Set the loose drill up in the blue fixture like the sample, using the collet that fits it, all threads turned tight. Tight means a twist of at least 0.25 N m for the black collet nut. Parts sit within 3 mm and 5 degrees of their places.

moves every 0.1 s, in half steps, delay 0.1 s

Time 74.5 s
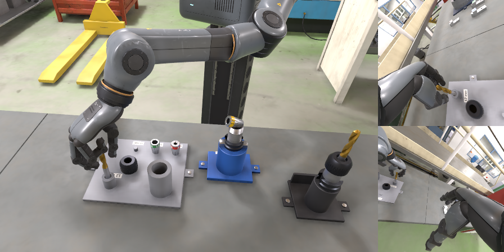C541 R417544425500600500450500413096t517487622i529606624m506607625r482607621e406540521 L457600343511599496586493551028t516476624i525431625m506432625r487459561e546560407

L519444508489478493500t500502500r500500504e523484487
L538458509487470492500
L552472511489468491500
L556478513489468491500
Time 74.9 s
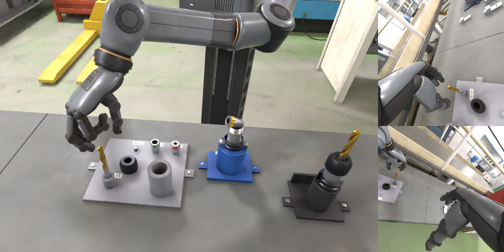C541 R417544425500600500450500413096t517487622i529606624m506607625r482607621e406540521 L461588344516598491576494564044t517484624i526423625m506423625r487460566e550557405

L556480513489468489500
L554482513488468487500
L554482515490468485500
L558484515492468485500
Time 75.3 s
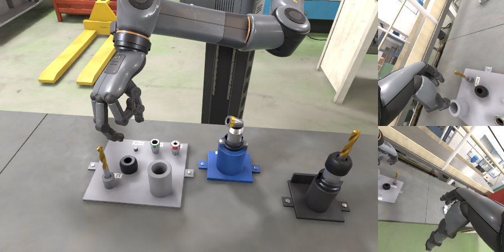C541 R417544425500600500450500413096t517487622i529606624m506607625r482607621e406540521 L473583347525596487558496581044t517483624i526423625m506423625r487460567e558558403

L558484513492468485500
L558484511494466485500
L558484513494466485500
L556486513494468485500
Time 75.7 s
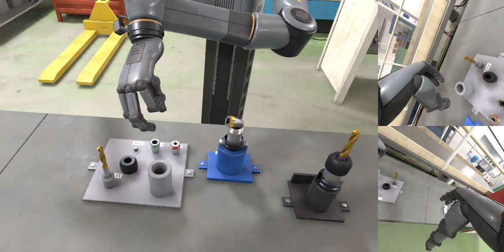C541 R417544425500600500450500413096t517487622i529606624m506607625r482607621e406540521 L486579350538592489536497593044t517483624i526423625m506423625r487460567e561558402

L548490510496474484500
L535492508498480488500
L519494504501488494500
L506498501
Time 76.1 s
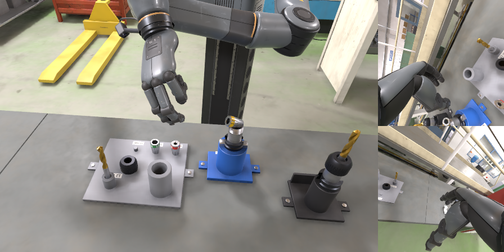C541 R417544425500600500450500413096t517487622i529606624m506607625r482607621e406540521 L497577352548587494517498599044t517483624i526423625m506423625r487460567e562558402

hold
L500500500500500498500
hold
hold
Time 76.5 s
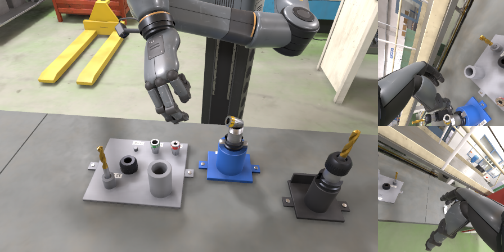C541 R417544425500600500450500413096t517487622i529606624m506607625r482607621e406540521 L497577353549587495515497599044t517483624i526423625m506423625r487460567e562557402

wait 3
Lt500503501i500496501m500504498
Lt500512501i501486501m500520487
Lt500522500i502479500m500527472
Lt500525498i502480499m500526459
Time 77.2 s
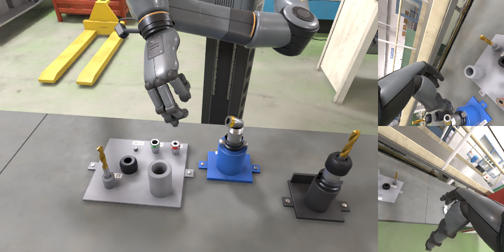C541 R417544425500600500450500413096t517487622i529606624m506607625r482607621e406540521 L497576352550587495515497599049t517491625i527414626m506437616r487460567e562557402

Lt500518497i501485498m500513466
Lm500505480
Lm500501492
hold
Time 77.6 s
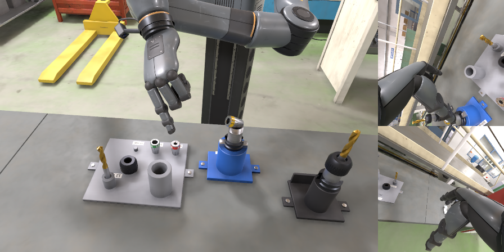C541 R417544425500600500450500413096t517487622i529606624m506607625r482607621e406540521 L497576352550587495515497599070t516512622i529396624m506456577r487460567e562557402

L502500502500498500500t501498501i500503501e506490497
L517502504499490496500t500492502i499508501e515468492
L533504508497482490500t500489501i499511500e526432486
L547504508498474486500t500487501i499510500e524408487
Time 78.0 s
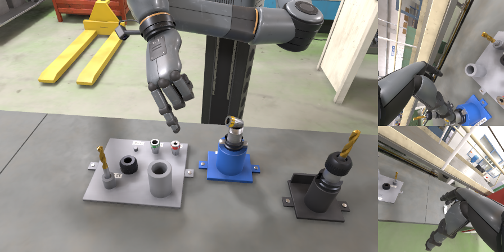C541 R417544425500600500450500413096t517487622i529606624m506607625r482607621e406540521 L500577353552586497510497600063t517509623i528403626m506456575r487460567e563554401

Re502500500 L556506509500470484500i499509499e520402495
L556506509500468484500i499511500e510408503
L555506507500468484500t500496499i499511500e503420508
L555506507502468484500t500491499i500505500e495432511
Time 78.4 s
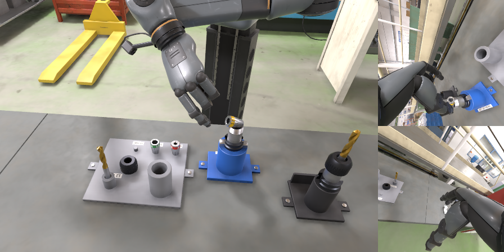C541 R417544425500600500450500413096t517487622i529606624m506607625r482607621e406540521 L512578355561579509487499599044t517497624i527416625m506456575r487460567e567534400

L555506507502470486500t500490500i500505500e491442511
L547506508502474488500t500490500i500504500e491456511
L539504505503478490500t500501500i500505500e489468509
L523500503501486494500t500496500i499509499m500500498r500500498e493482505
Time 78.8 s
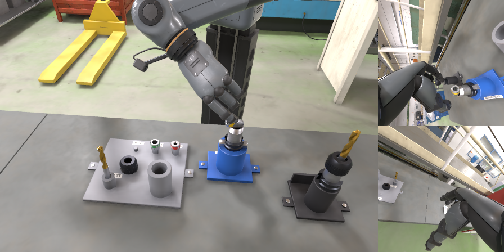C541 R417544425500600500450500413096t517487622i529606624m506607625r482607621e406540521 L523579357565572524466500594030t517486624i526423625m506456575r487460567e566522402

L506500501502496498500t500499500i500500499m500499500r500500501
Lt500496500i500498500m500500501r500500501
Lm500500501r500500501
hold
